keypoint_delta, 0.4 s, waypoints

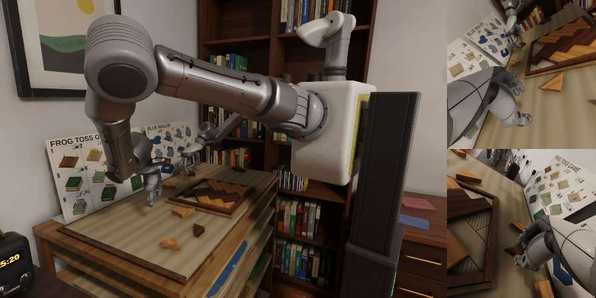R -166 375 1162, -3 100 -1, -81 -3 -58, 20, tips 16 33 134, 26 69 135, 7 68 135, -11 44 63. L -235 344 764, 0 100 4, 7 4 -100, 54, tips 13 -16 134, 25 -86 135, 7 -86 136, -11 -44 71. Base. Camera 449, 0 22 98, 100 -1 0

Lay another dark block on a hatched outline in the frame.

R574488480485499493517500502t501511497i499494499m500496499r500502497 L500500500501500496500499505t500500500m500500500r499500499 B500500500
